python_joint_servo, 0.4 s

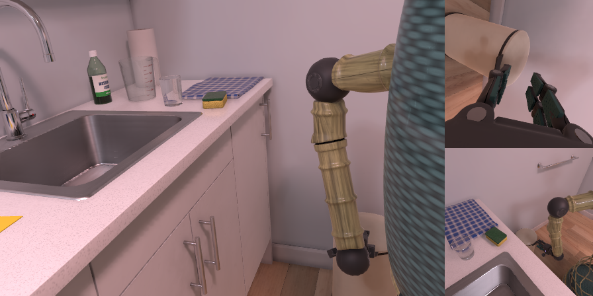R joints 82 -10 3 101 -124 -82 103, 583 -271 448, 60 -70 -38, 26 -27 93, 42. Torso joints 564. Camera -193 500 1209, 86 -36 -36, -41 -91 -9
arm.servo_j([1.423, -0.179, 0.059, 1.756, -2.162, -1.434, 1.791])
arm.gripper.move(0.042)
torso.move(0.564)

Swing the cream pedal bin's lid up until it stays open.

arm.servo_j([1.248, -0.199, -0.012, 1.605, -2.183, -1.533, 1.828])
arm.gripper.move(0.037)
torso.move(0.563)
